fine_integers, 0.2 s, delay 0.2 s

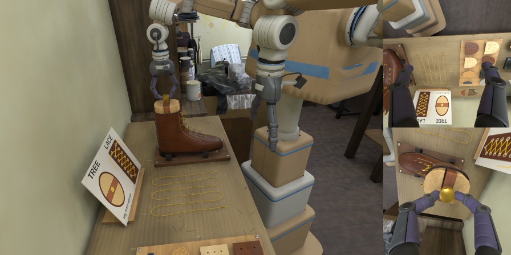R 456 -212 303, 0 0 -100, 99 -15 0, 23, tips 0 -20 145, 0 19 146. L 332 210 335, 0 -1 -100, 35 94 -1, 126, tips 0 75 146, 0 -74 147. Base. Camera 689 585 642, -34 -79 -51, -91 42 -5
45620,-21178,30294,-23863,-20413,-12,2253,0,-2012,14519,0,1901,14605,33213,21006,33511,5529,30911,-85,12610,0,7456,14602,0,-7402,14657,0,0,0

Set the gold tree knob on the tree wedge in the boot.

45608,-21186,30270,-23822,-20441,2,3156,0,-2569,14579,0,2476,14640,33230,21000,33501,5531,30917,-88,12610,0,7456,14602,0,-7402,14657,5,0,4
